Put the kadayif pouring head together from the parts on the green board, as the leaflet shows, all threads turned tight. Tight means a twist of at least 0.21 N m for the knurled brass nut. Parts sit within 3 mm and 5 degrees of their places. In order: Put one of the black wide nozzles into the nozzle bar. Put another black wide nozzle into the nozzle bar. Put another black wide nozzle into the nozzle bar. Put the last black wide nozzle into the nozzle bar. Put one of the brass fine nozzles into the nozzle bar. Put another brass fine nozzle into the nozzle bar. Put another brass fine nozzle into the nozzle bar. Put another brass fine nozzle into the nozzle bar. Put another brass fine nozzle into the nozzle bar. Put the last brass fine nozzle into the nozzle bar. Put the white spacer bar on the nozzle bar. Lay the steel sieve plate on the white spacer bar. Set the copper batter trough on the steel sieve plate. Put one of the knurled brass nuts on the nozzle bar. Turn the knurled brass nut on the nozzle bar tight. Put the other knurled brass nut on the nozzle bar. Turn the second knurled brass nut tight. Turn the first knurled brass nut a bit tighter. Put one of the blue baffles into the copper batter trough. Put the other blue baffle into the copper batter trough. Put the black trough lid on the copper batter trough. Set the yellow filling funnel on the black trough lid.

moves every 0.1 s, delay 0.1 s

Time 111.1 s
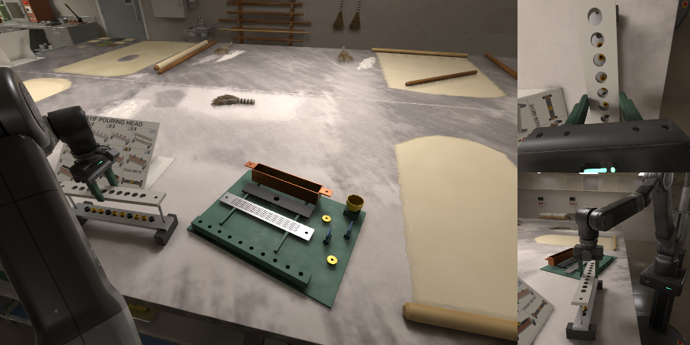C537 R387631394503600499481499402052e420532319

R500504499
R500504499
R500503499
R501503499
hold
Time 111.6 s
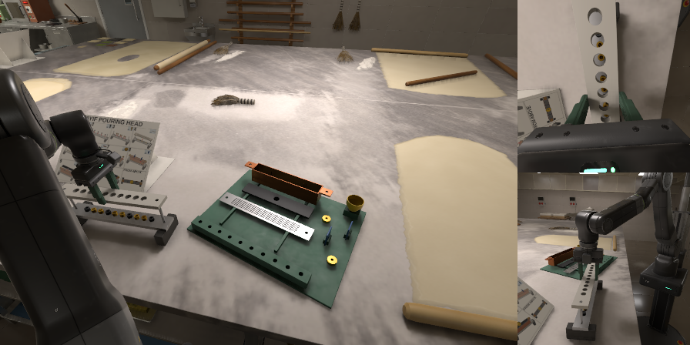C537 R387634394503600499481499402052e420533320

hold
hold
R500501499
R500503499
R500504499
R500504499
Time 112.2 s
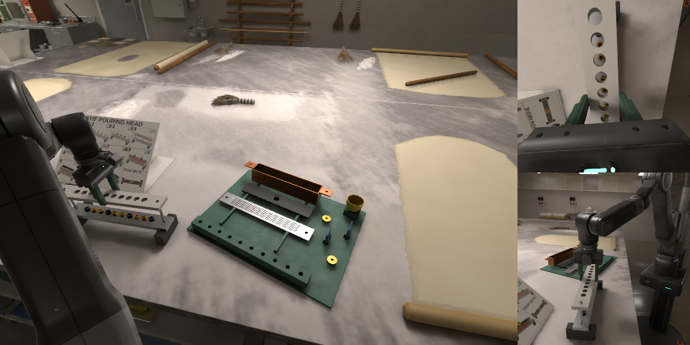C537 R387635394503600499481499402052e419533320

R501504499
R501504499
R500504499
R500503499
hold
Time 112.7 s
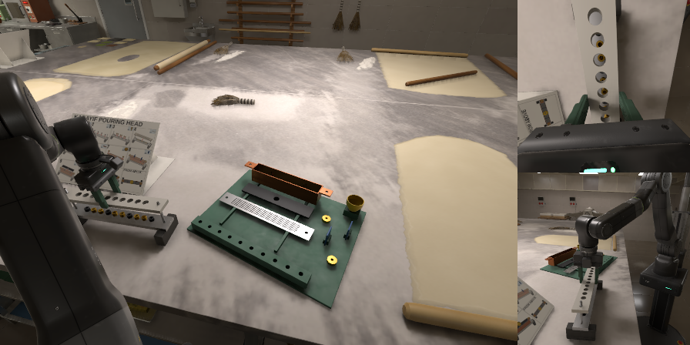C537 R387638394503600499481499402052e419534321

hold
hold
R500517498501500502500
R500534498501500503500
R501534499
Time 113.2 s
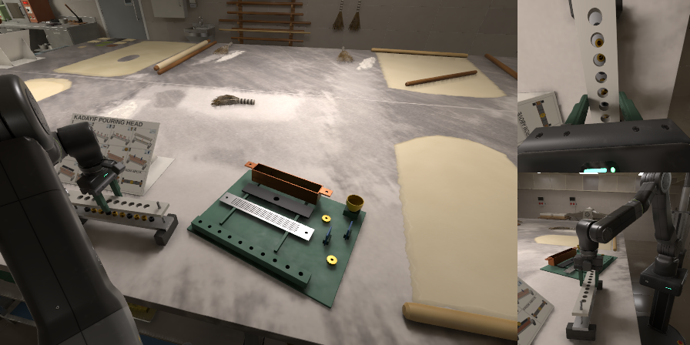C537 R387644394501600499481500402052e418535322

R501522499
R501512498
R500507499
R500503499
hold
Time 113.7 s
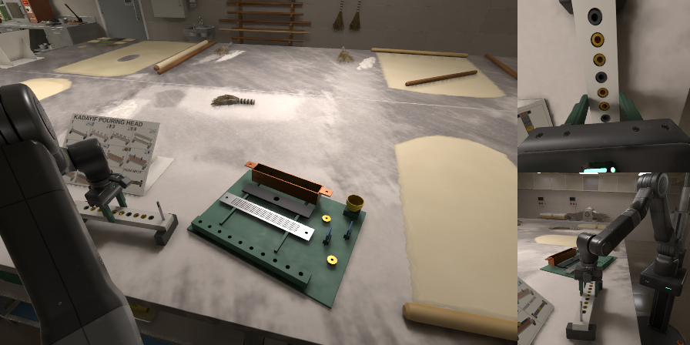C537 R387653394501600500481500402052e416539326

hold
R500499499
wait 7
R500499499500500500514
hold
hold
hold
R501498499
R501492499
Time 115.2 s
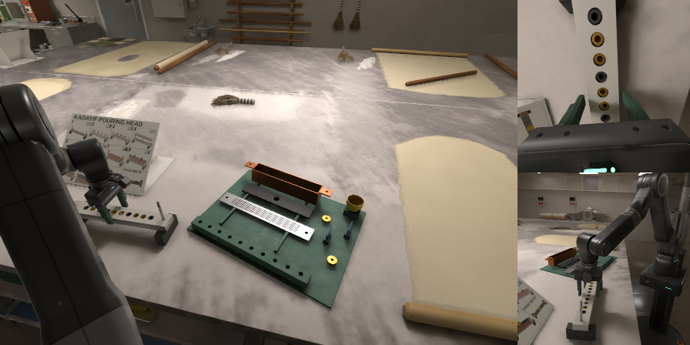C537 R387653394501600500481500402066e416539326

R505485498
R518481497500501500500
R533481496500503500500
R545485495500504500500
R550489494500504500500
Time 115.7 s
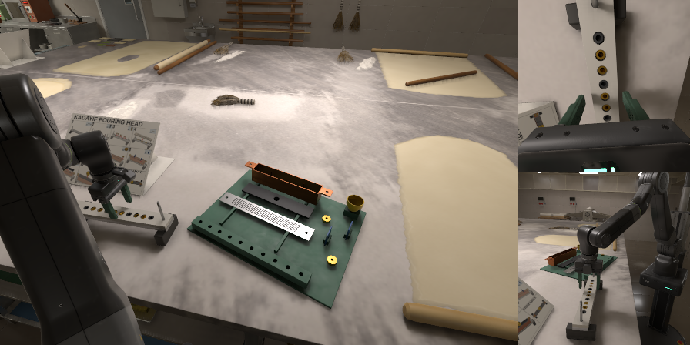C537 R395646393500600500479500402066e421534323

R552492494500503500500
R553493494500503500500
R553495494500504500500
R553496495500504499500
R553496495500504499500
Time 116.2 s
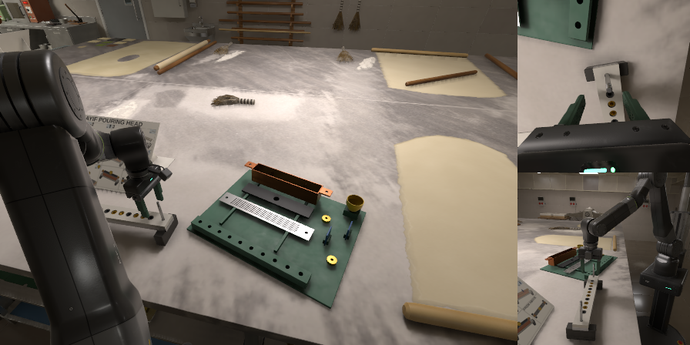C537 R422642391500600500472499404066e436526319

R553497495500504500500
R553497495501504500500
R553498495500504499500
R553498496500504499500
R553499496500504499500
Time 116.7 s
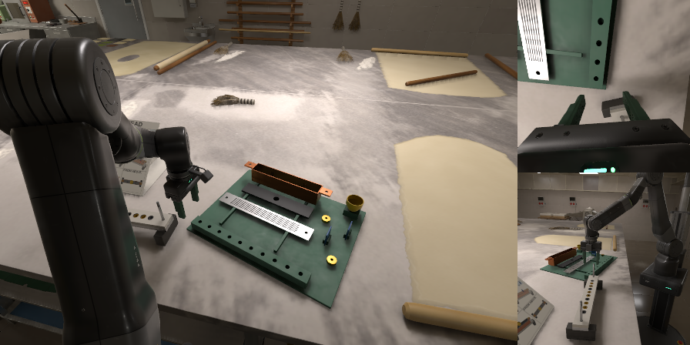C537 R451641389500600500465500406066e448523317

R553499496500504500500
R552500497500504500500
R553500498500504499500
R553501498500504499500
R552501499501504499500
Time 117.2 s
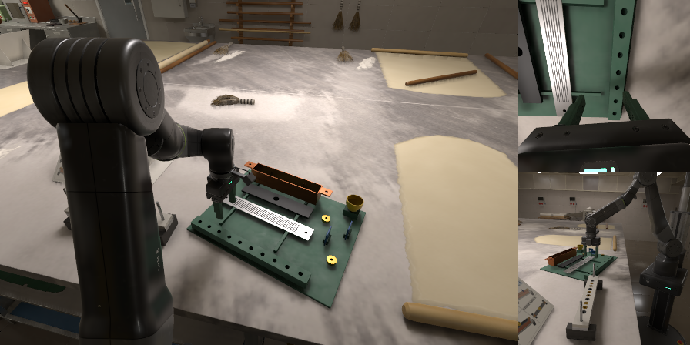C537 R480641388500600500458499409066e461523319

R552501500501504499500
R552502501500504500500
R552503504500504500500
R548505507500504499500
R542505510500503499500
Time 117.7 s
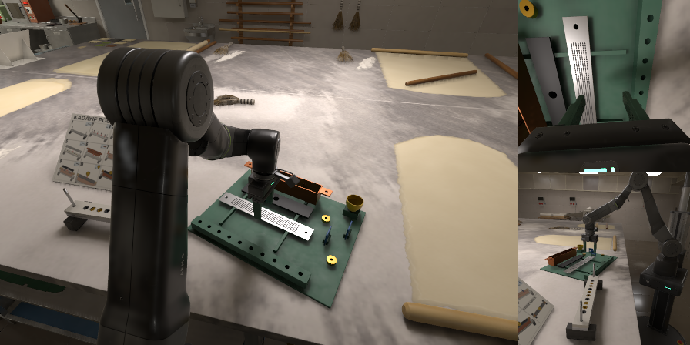C537 R508642388499600500452500413066e474527323

R528505512500502499500
R514504511500502500500
R504502506
hold
hold
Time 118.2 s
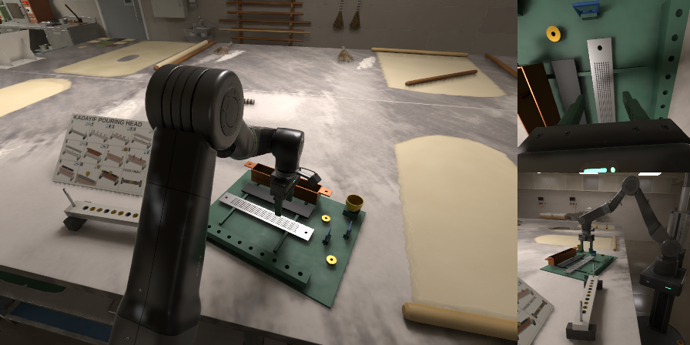C537 R521645394499600500448499415066e481533329

hold
hold
R499499500
R498499500
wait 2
R499500499
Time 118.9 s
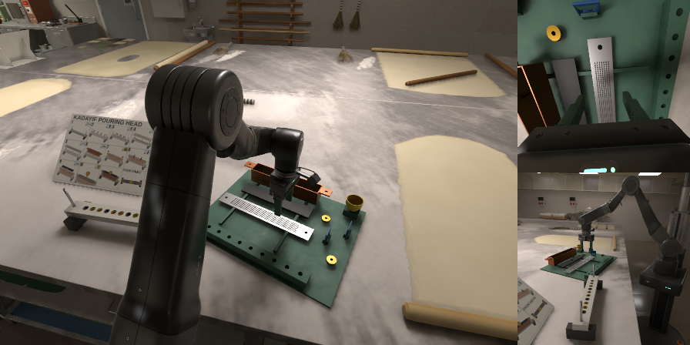C537 R521645394500600500448500415066e481533329

R494504502
R488509506
R480517511
R474523514
R472526515
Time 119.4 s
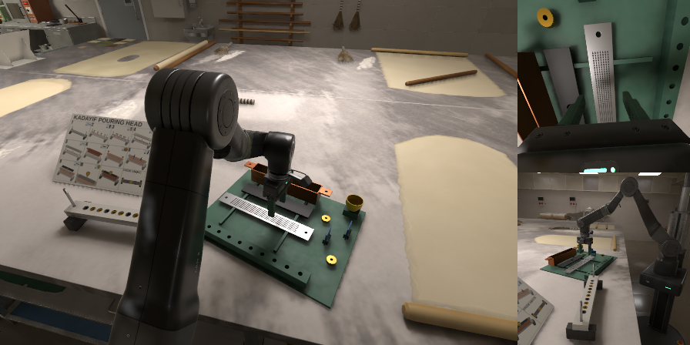C537 R515651398500600500448499415066e479535332

R475526514
R482523510
R490519505
R496510502
hold
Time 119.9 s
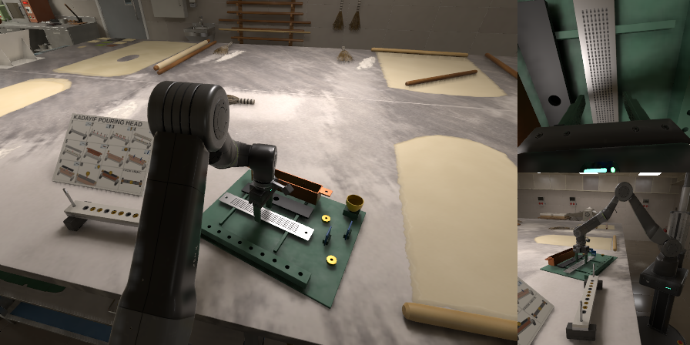C537 R505663403500600500448499415066e475542341

hold
R500499498501500500460
R500500499500500500460
R500499499500500500460
hold
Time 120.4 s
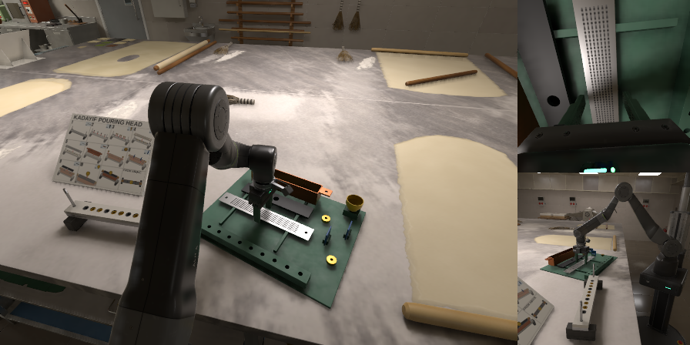C537 R505663404500600500448500415057e475542341

R499499499500500499460
R499499499500500500490
R500499499500500500490
R500499499500500500490
hold
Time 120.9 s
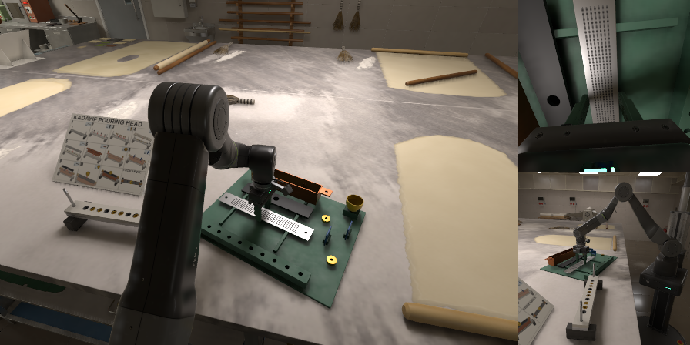C537 R505663404500600500448500415052e475542341

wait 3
R500491499
R498481499
R490469498501499500500
R481461497501498500500
R469460496500496499500
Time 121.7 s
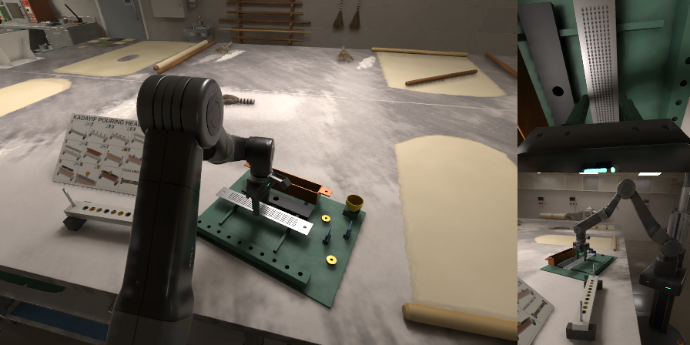C537 R502654403500600500449500414052e473539338

R460465496499496499500
R453472496500496500500
R451476496500495500500
R450479495500495500500
R449481495500496500500
